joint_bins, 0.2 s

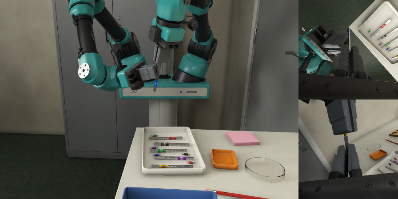R joints 6 50 95 107 73 35, 687 -68 195, 49 84 22, 87 -45 -20, 6. L joints -26 61 47 -1 92 -33, 709 -45 241, -30 -17 -94, 83 44 -34, 5. Camera 1480 -79 347, -96 0 -29, 0 100 0

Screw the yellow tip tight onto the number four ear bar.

128 128 128 128 128 128 1 128 127 130 127 126 47 17
